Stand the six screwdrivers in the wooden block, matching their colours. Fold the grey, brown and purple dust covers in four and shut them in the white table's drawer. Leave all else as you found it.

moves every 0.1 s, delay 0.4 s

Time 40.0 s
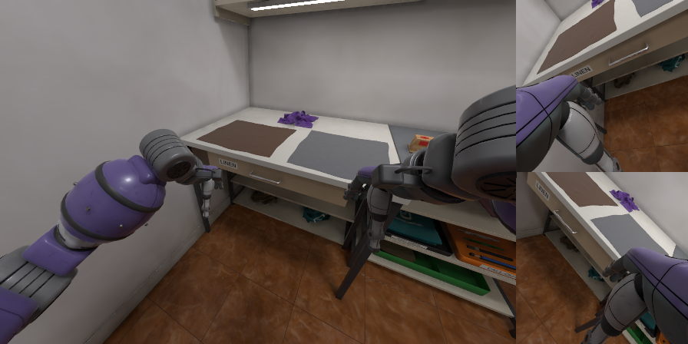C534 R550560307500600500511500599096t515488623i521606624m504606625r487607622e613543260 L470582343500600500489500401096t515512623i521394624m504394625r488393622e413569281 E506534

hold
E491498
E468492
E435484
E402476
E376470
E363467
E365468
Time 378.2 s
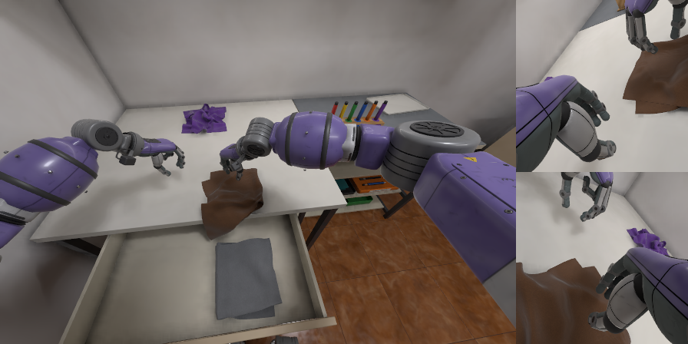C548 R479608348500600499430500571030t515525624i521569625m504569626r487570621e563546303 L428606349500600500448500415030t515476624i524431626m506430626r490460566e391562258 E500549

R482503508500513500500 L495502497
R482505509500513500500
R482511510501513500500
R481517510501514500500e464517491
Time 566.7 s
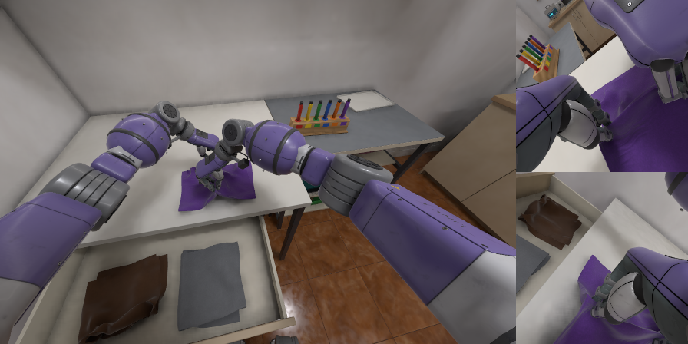C548 R465614338500600500402500481000t515535625i521549625m505551625r487548622e544559299 L459614369499600503402499481000t517460624i525449626m506452625r490457556e428561294 E500549

R500477500 L501477499
R500474500e504485506 L500475500
R500474500 L500475500
R500474500 L500474500
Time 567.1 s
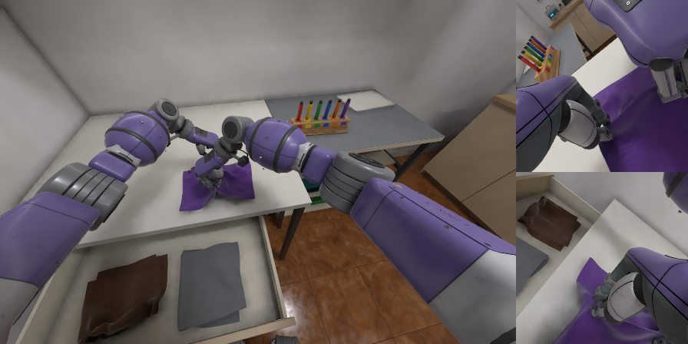C548 R465610338500600500402500481000t515535625i521549625m505551625r487548622e545558300 L459610369499600504402499481000t517460624i525449626m506452625r490457556e426560294 E500549

R500476500 L500476500
R500475500 L500475500
R500474501 L500474500
R501475500 L500475500500500499500
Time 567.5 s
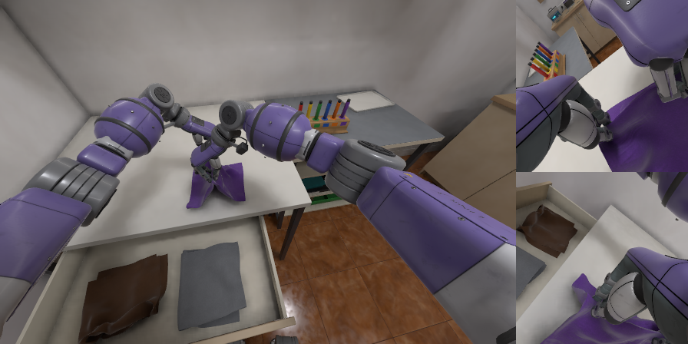C548 R465599338500600500402500481000t515535625i521549625m505551625r487548622e547552302 L459600369499600504402499481000t517460624i525449626m506452625r490457556e424557294 E500549

R500475500 L500475500
R500478500 L499478500
R500481500 L499481500
R500486500 L500486500
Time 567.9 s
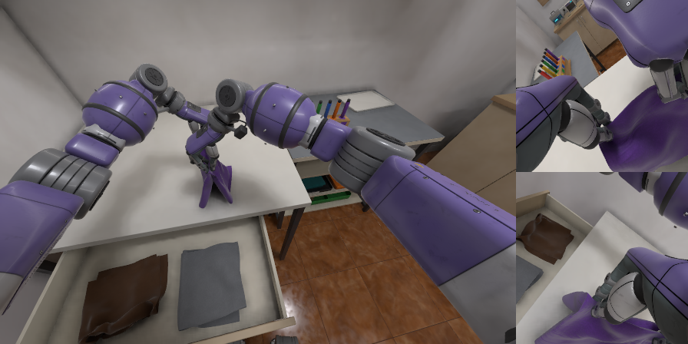C548 R465588338500600500402500481000t515535625i521549625m505551625r487548622e547547304 L459588369499600504402500481000t517460624i525449626m506452625r490457556e423553295 E500549

R500490500 L501490500
R500495500 L501495500
hold
hold
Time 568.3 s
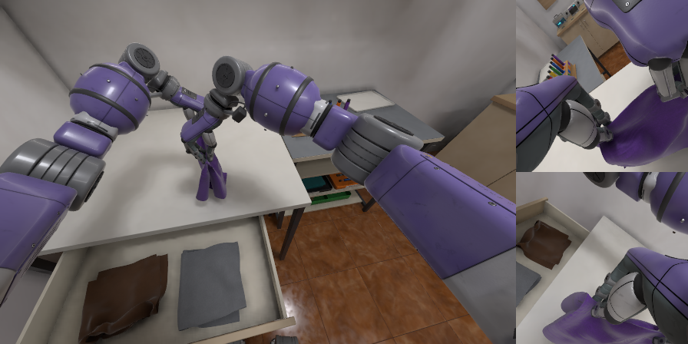C548 R465579338500600500402500481000t515535625i521549625m505551625r487548622e547543305 L459579369500600504402500481000t517460624i525449626m506452625r490457556e423549297 E500549

hold
hold
hold
hold
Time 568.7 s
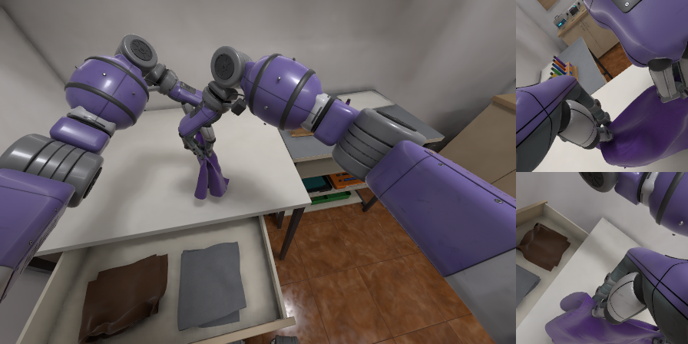C548 R465577338500600500402500481000t515535625i521549625m505551625r487548622e547542305 L459577369500600504402500481000t517460624i525449626m506452625r490457556e423549297 E500549

hold
hold
hold
hold
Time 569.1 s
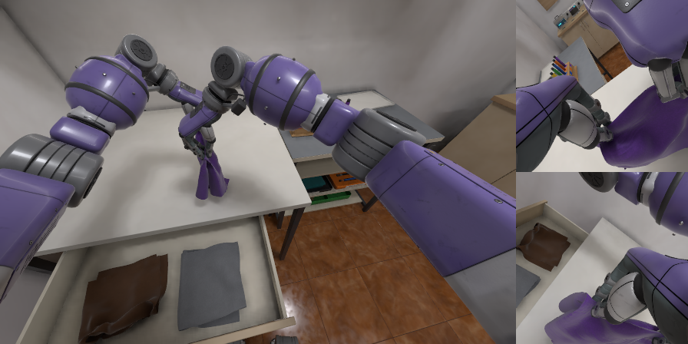C548 R465577338500600500402500481000t515535625i521549625m505551625r487548622e547542305 L459577369500600504402500481000t517460624i525449626m506452625r490457556e423549297 E500549

hold
hold
hold
hold
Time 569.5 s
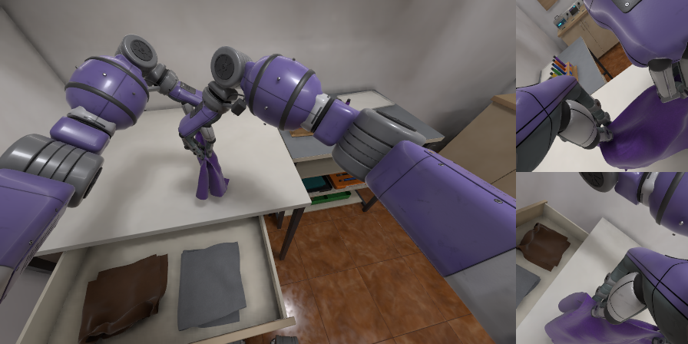C548 R465577338500600500402500481000t515535625i521549625m505551625r487548622e547542305 L459577369500600504402500481000t517460624i525449626m506452625r490457556e423549297 E500549

hold
hold
hold
B498500500
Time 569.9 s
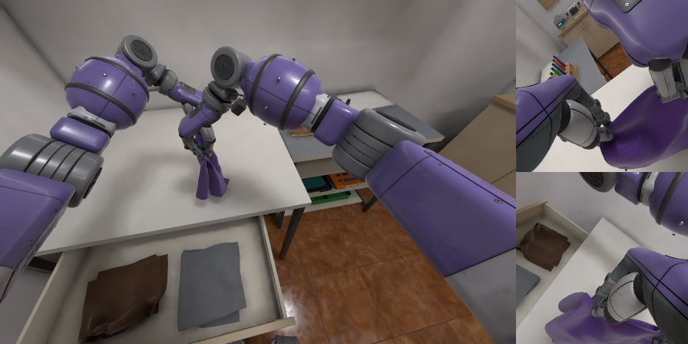C548 R465577338500600500402500481000t515535625i521549625m505551625r487548622e547542305 L459577369500600504402500481000t517460624i525449626m506452625r490457556e423549297 E500549

B489500500
B475501500
B461501500
B450502499
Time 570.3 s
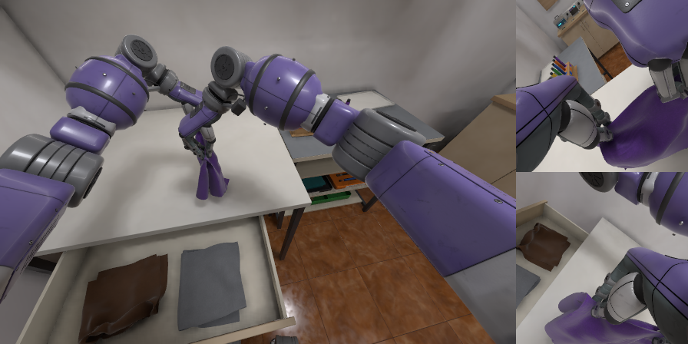C548 R465577338500600500402500481000t515535625i521549625m505551625r487548622e547542305 L459577369500600504402500481000t517460624i525449626m506452625r490457556e423549296 E500549

B444502499
B443502499
B447502500
B457502500
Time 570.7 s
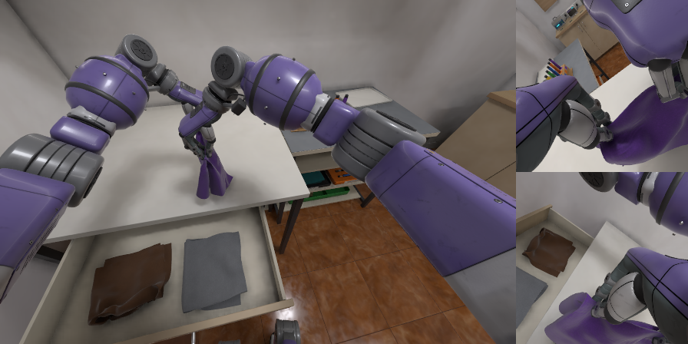C548 R465577338500600500402500481000t515535625i521549625m505551625r487548622e547542305 L459577369500600503402500481000t517460624i525449626m506452625r490457556e423549297 E500549

B469501500
B483500500
hold
hold
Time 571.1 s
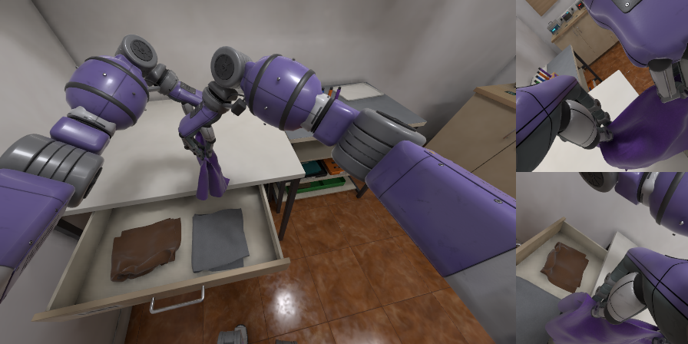C548 R465577338500600500402500481000t515535625i521549625m505551625r487548622e547542306 L459577369500600504402500481000t517460624i525449626m506452625r490457556e423549298 E500549

hold
hold
hold
hold
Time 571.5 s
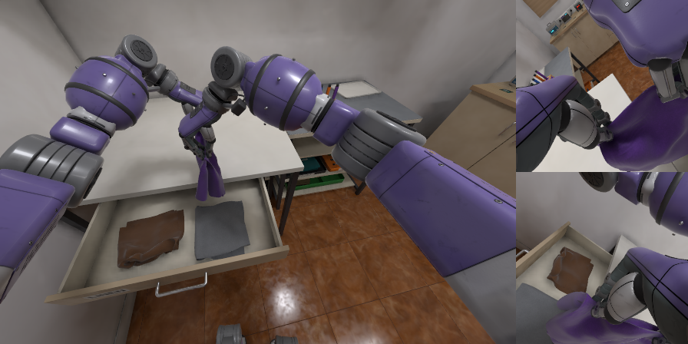C548 R465577338500600500402500481000t515535625i521549625m505551625r487548622e547542305 L459577369499600504402500481000t517460624i525449626m506452625r490457556e423549297 E500549

hold
hold
hold
hold
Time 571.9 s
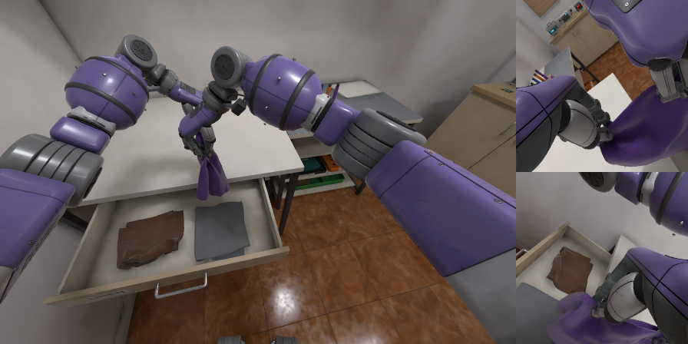C548 R465577338500600500402500481000t515535625i521549625m505551625r487548622e547542305 L459577369500600504402500481000t517460624i525449626m506452625r490457556e423549297 E500549

hold
hold
hold
hold
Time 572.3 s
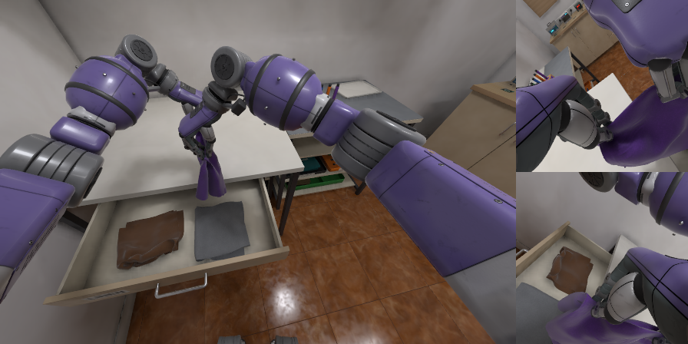C548 R465577338500600500402500481000t515535625i521549625m505551625r487548622e547542305 L459577369500600504402500481000t517460624i525449626m506452625r490457556e423549297 E500549

hold
hold
hold
hold
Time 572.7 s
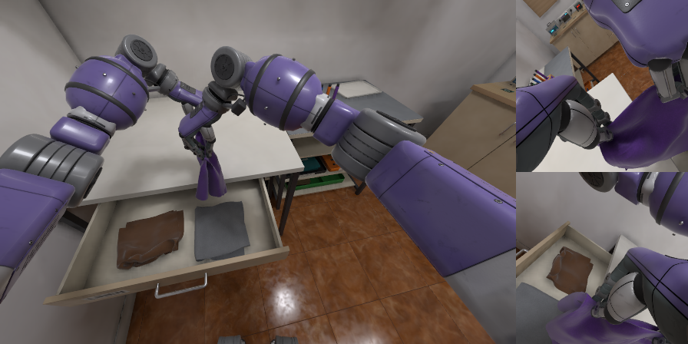C548 R465577338500600500402500481000t515535625i521549625m505551625r487548622e547542305 L459577369500600504402500481000t517460624i525449626m506452625r490457556e423549297 E500549

hold
hold
hold
hold
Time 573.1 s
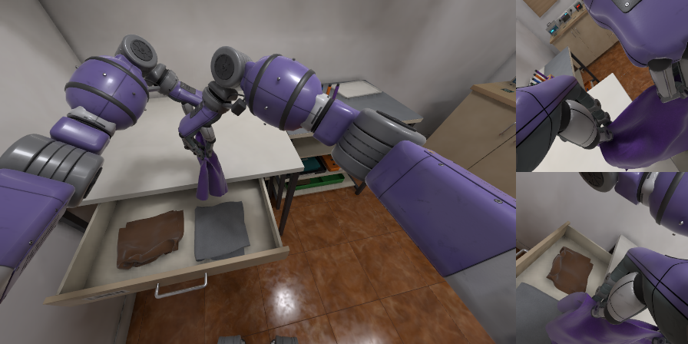C548 R465577338500600500402500481000t515535625i521549625m505551625r487548622e547542305 L459577369500600504402500481000t517460624i525449626m506452625r490457556e423549297 E500549

hold
hold
hold
hold
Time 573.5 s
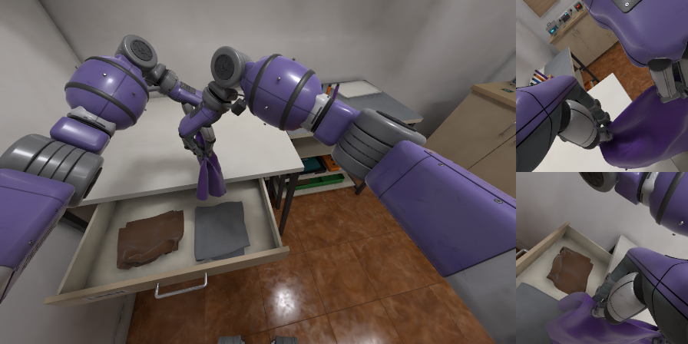C548 R465577338500600500402500481000t515535625i521549625m505551625r487548622e547542305 L459577369500600504402500481000t517460624i525449626m506452625r490457556e423549297 E500549

R505500496 L505500496
R510501492 L510500492
R514501488 L513501488
R517501485 L516501485
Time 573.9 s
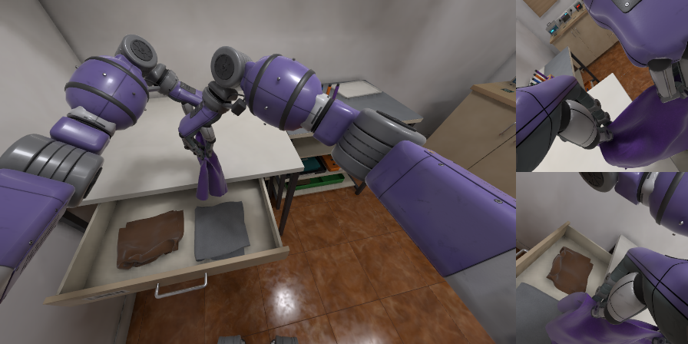C548 R465577338500600500402500481000t515535625i521549625m505551625r487548622e547542305 L459577369500600504402500481000t517460624i525449626m506452625r490457556e423549297 E500549

R518501484 L518502484
R518501484 L518501484
R518501485 L518501484
R518502485 L518501484
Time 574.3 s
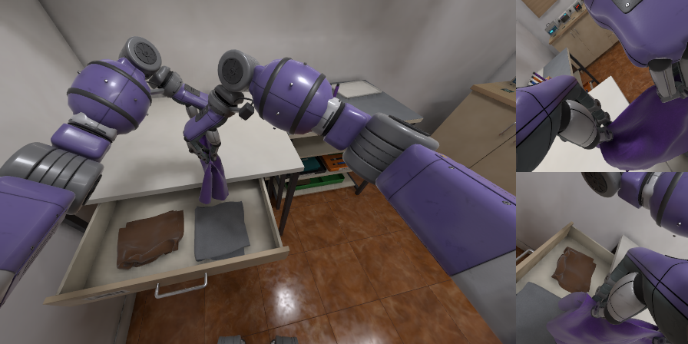C548 R470578333500600500402500481000t515535625i521549625m505551625r487548622e555545304 L464578364499600504402500481000t517460624i525449626m506452625r490457556e421553294 E500549

R518502485 L518502484
R518501485 L518502485
R518501485 L518502485
R517502484 L518502485
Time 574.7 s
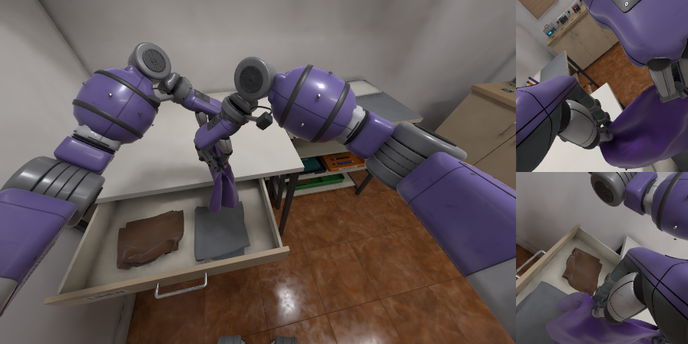C548 R478578326500600500402500481000t515535625i521549625m505551625r487548622e566547302 L472578357499600504402500480000t517460624i525449626m506452625r490457556e420557292 E500549

R517505485500499500500e520501493 L517505485
R517508486 L517508486
R516510488 L516510487
R516512488 L515512488
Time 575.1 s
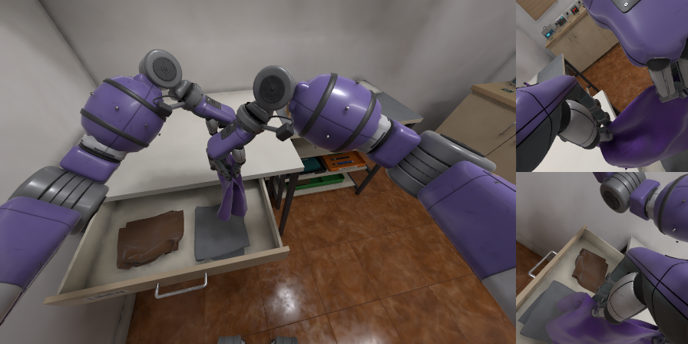C548 R486579320500600500402500481000t515535625i521549625m505551625r487548622e575550299 L480579350499600504402500481000t517460624i525449626m506452625r490457556e421561291 E500549

R515514489 L514514489
R513516490 L513516490
R509519493 L510519493
R506521496 L506521497
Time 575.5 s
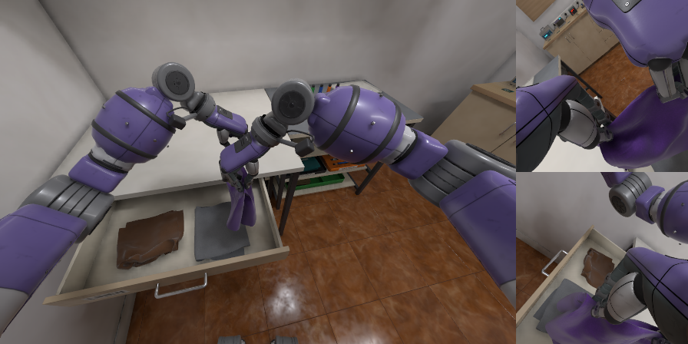C548 R494583314500600501402500480000t515535625i521549625m505551625r487548622e583551295 L487583344499600504402500481000t517460624i525449626m506452625r490457556e422565289 E500549

R504520499 L503519499
R502517499 L502517499
R501513499 L502513499
R501509500 L501509499
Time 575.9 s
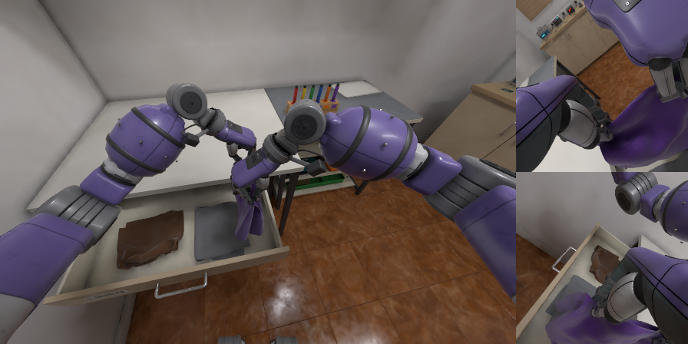C548 R498591311500600500402500480000t515535625i521549625m505551625r487548622e588556290 L492591341499600504402500480000t517460624i525449626m506452625r490457556e423570286 E500549

R501504500 L500504500
hold
R500500500
hold
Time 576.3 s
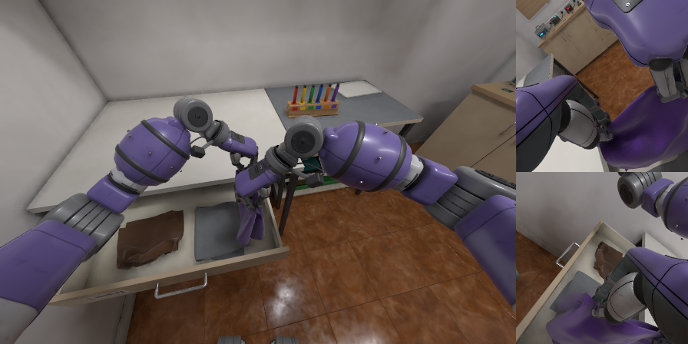C548 R499597310500600500402500480000t515535625i521549625m505551625r487548622e589558289 L493597341499600504402500481000t517460624i525449626m506452625r490457556e424572285 E500549

L500500500
hold
hold
R500499501
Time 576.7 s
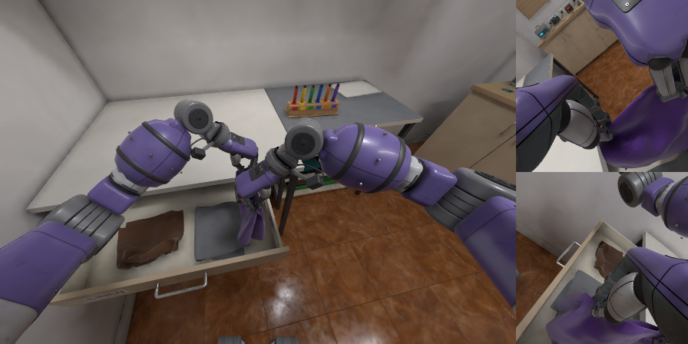C548 R499598310500600500402500480000t515535625i521549625m505551625r487548622e589559288 L493598341500600504402500481000t517460624i525449626m506452625r490457556e423572284 E500549

hold
hold
hold
hold
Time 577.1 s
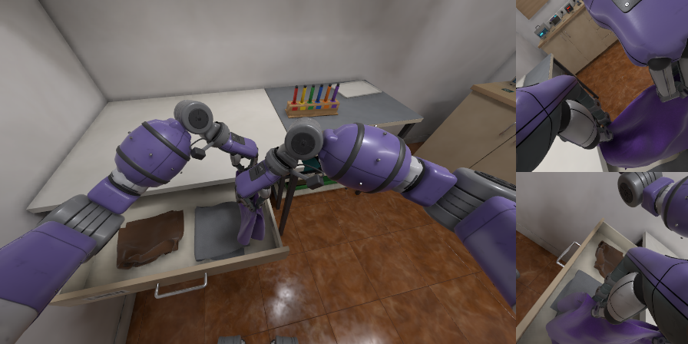C548 R499597310500600500402500480000t515535625i521549625m505551625r487548622e589558289 L493598341499600504402500481000t517460624i525449626m506452625r490457556e423572284 E500549

hold
R500505500 L500504501
R500510499 L500509500
R499514499 L499515500
R498516499500500499500 L498517500501499500500
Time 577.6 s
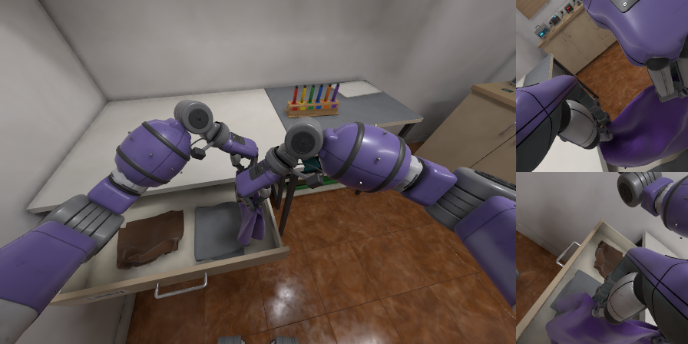C548 R499597311500600500402500480000t515535625i521549625m505551625r487548622e589558289 L493598341500600504402500481000t517460624i525449626m506452625r490457556e423572284 E500549

R495517499 L495517499
R492516499 L491515498
R489513498500500499500 L488512498500500499500
R485510497 L485510498
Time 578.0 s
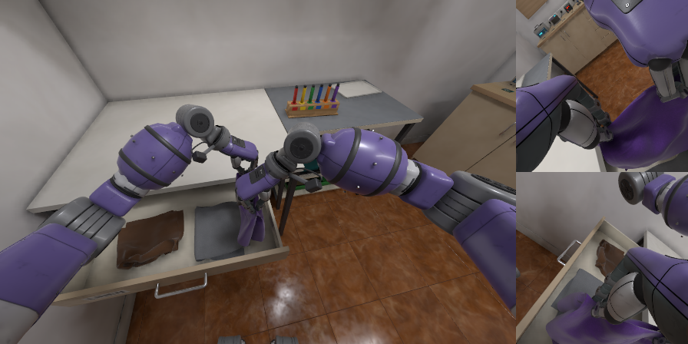C548 R499602310500600500402500480000t515535625i521549625m505551625r487548622e588561288 L492602341500600504402500480000t517460624i525449626m506452625r490457556e423574283 E500549

R483507497500501499500 L483507498500500499500
R483505497501500498500 L483505497501500498500
R483504497e485499507 L483504496
R482504497500500499500 L482504497500500499500
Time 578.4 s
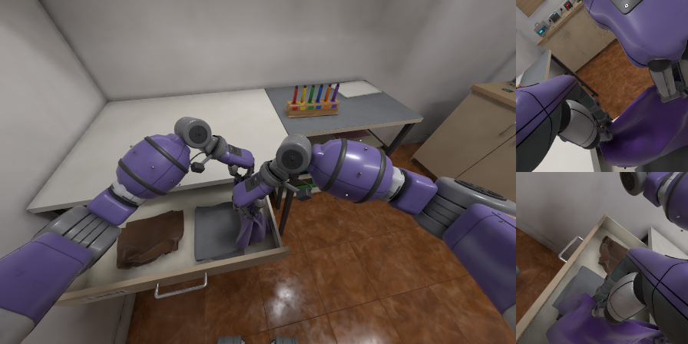C548 R494609309501600500402501480000t515535625i521549625m505551625r487548622e583564288 L488608340500600504402501480000t517460624i525449626m506452625r490457556e420576279 E500549

R482505497500500499500 L482505497500500498500
R483506497501500498500 L482507497500500498500
R483506497 L483506497500501498500
R483507497501500498500 L483507497
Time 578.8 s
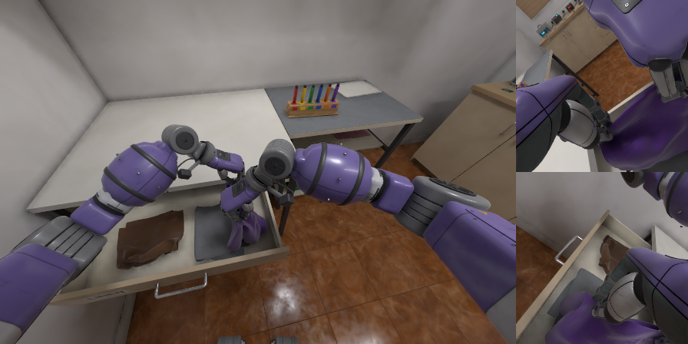C548 R487611308504600500402504480000t515535625i521549625m505551625r487548622e577565291 L481611339502600505402503480000t517460624i525449626m506452625r490457556e415577274 E500549

R483507497500500498500 L484507497500500498500
R483507497500500498500 L483507497
R484508497 L484509497501500498500
R484509497501500498500 L484510497501500498500
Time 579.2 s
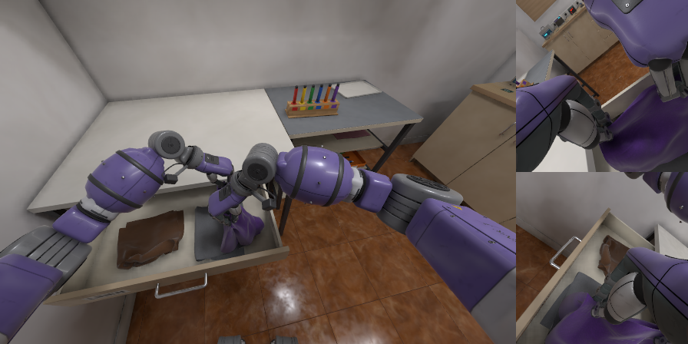C548 R479614307506600501402506480000t515535625i521549625m505551625r487548622e569567293 L473613338505600505402506480000t517460624i525449626m506452625r490457556e410577270 E500549

R485510497 L485511497500500498500t505455471
R486511497501500499500 L486510498
R485512497500500498500 L485511498500500499500
R485511497500500498500 L485511497501500498500
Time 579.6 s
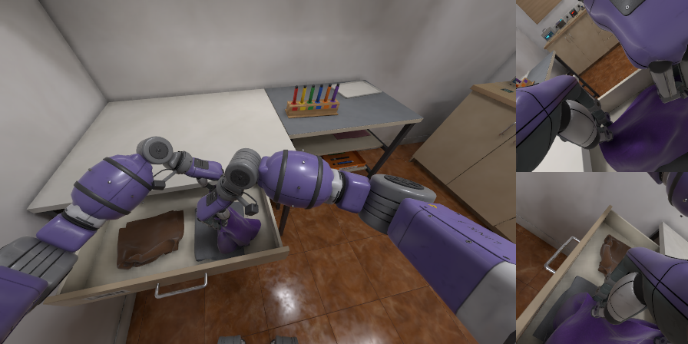C548 R472617306509600501402509480000t515535625i521549625m505551625r487548622e561568294 L466617336508599506402509480000t517460624i525449626m506452625r490457556e407577265 E500549

R485511498 L485511497
R486511498501500499500 L486511498500500499500
R487511497501500498500 L487512498500500498500
R487512497 L487512497
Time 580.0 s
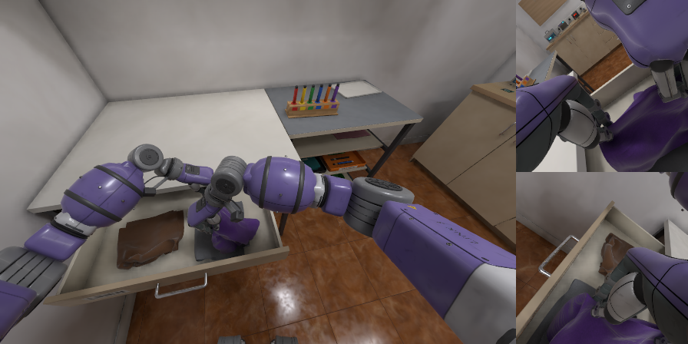C548 R466622304512599502403512480000t515535625i521549625m505551625r487548622e553570294 L459622335510599506403512480000t517460624i525449626m506452625r490457556e404578262 E500549

R487513497500500499500 L487512497501500499500
R488513497500500498500 L488513497501500498500
R488513498501500498500 L488514498500500498500
R487513498501500498500 L488514498500500498500
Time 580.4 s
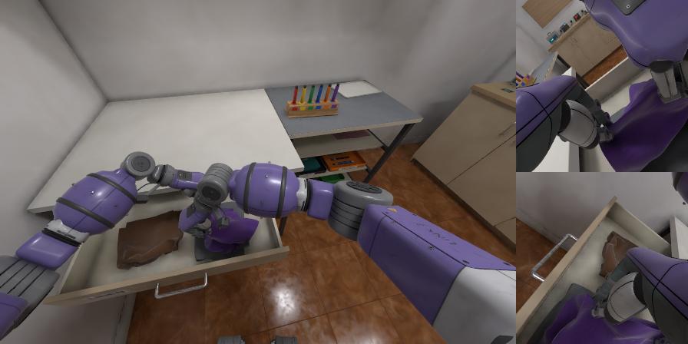C548 R460627303514599503403515480000t515535625i521549625m505551625r487548622e546571292 L453627334513599507403514480000t517460624i525449626m506452625r490457556e403578259 E500549

R487514497 L487514497
R488513497501500499500 L487513497500500499500
R488513497501500499500 L487513497500500499500
R488513498500500499500 L488512498500500499500
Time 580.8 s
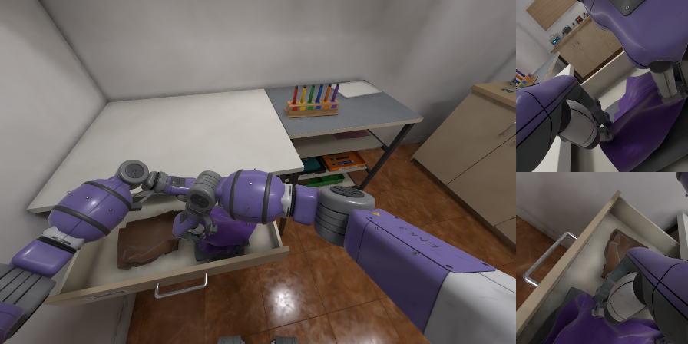C548 R454633302517598503403517480000t515535625i521549625m505551625r487548622e539573291 L448633333516598508403517480000t517460624i525449626m506452625r490457556e403580257 E500549

R489512498500500499500 L489511498501500499500
R491509498 L491509498
R493507498501500499500 L493508498500500499500
R495505499 L495505499
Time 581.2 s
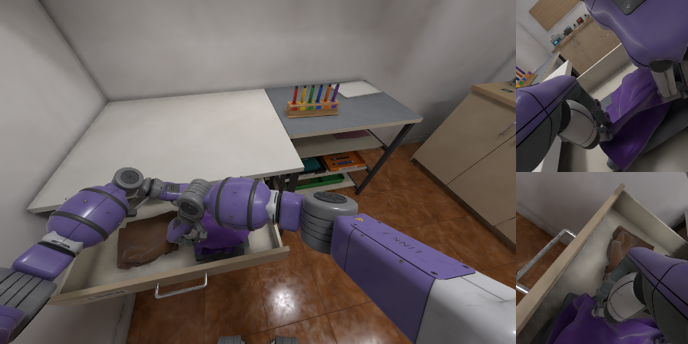C548 R449639301519598504404519480000t515535625i521549625m505551625r487548622e531574288 L442639332518598508404519480000t517460624i525449626m506452625r490457556e404581256 E500549

L498503500
R499501500
hold
hold
